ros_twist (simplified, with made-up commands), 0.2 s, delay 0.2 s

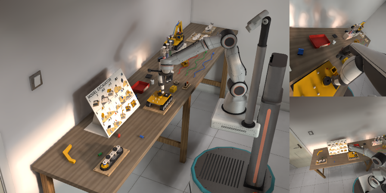R 571 64 104, 1 0 -100, 35 -94 1, 86, tips 17 19 176, 34 126 178, 9 126 178, -14 57 94, -30 56 85. Base. Camera -155 2231 1447, 31 -79 -53, -93 -37 0

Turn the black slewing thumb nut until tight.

twist: {linear: {x: 0.085, y: -0.008, z: 0.000}, angular: {x: 0.00, y: 0.00, z: 0.00}}
gripper: {position: 0.102}
thumb: {thumb_x: 0.020, thumb_y: -0.014, thumb_z: 0.000}
index: {index_x: 0.000, index_y: 0.000, index_z: 0.000}
middle: {middle_x: 0.000, middle_y: 0.000, middle_z: 0.000}
ring: {ring_x: 0.000, ring_y: 0.000, ring_z: 0.000}
little: {little_x: 0.000, little_y: 0.000, little_z: 0.000}
cmd_vel: {linear: {x: 0.000, y: 0.000}, angular: {z: 0.00}}
